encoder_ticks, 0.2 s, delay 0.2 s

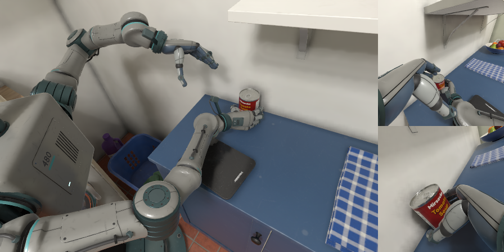R joints 75 -3 80 60 -13 51 -23, 691 220 46, 48 79 -38, 85 -52 0, 87, tips 15 -3 122, 21 99 120, 4 98 123, -12 99 120, -28 97 101. L joints 145 83 56 130 60 65 -115, 516 192 266, 28 -52 -81, -94 -31 -12, 93, tips 15 10 122, 21 -103 119, 4 -105 123, -13 -106 119, -28 -102 98. Torso joints 727. Camera 443 -340 600, 1 70 -72, 97 -17 -15
2897,2013,2957,2727,1903,2630,1785,87,15,-3,122,21,99,120,4,98,123,-12,99,120,-28,97,101,3701,2989,2686,3527,2728,2791,736,93,15,10,122,21,-103,119,4,-105,123,-13,-106,119,-28,-102,98,727

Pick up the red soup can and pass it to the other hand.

2894,1997,2959,2701,1905,2621,1786,76,15,3,122,21,99,121,4,90,123,-12,92,120,-28,92,103,3701,2991,2686,3526,2729,2790,735,93,15,10,122,21,-103,119,4,-105,123,-13,-106,119,-28,-102,98,727
